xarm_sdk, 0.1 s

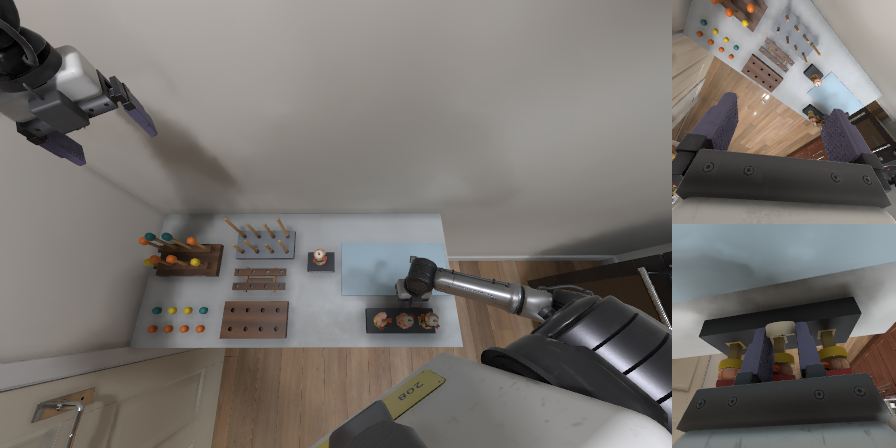R 140 -263 79, -26 16 -95, -50 -87 -1, 27. L 593 134 637, 0 0 -100, 0 -100 0, 94. Base. Head -30 69. Camera 208 -28 925, 31 -18 -93, -50 -86 0
right.set_servo_cartesian([140.3, -262.7, 78.5, -179.4, 18.1, -29.7])
right.set_gripper_position(247)
left.set_servo_cartesian([592.7, 133.7, 636.6, 180.0, 0.0, 0.0])
left.set_gripper_position(850)
base.move(0.0, 0.0, 0.0)
head.move(-30.1, 68.7)

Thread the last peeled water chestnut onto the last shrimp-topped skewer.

right.set_servo_cartesian([138.8, -249.1, 129.2, -179.4, 22.6, -29.7])
right.set_gripper_position(224)
left.set_servo_cartesian([592.8, 133.7, 636.8, 180.0, 0.0, 0.0])
base.move(-0.2, 0.1, 0.0)
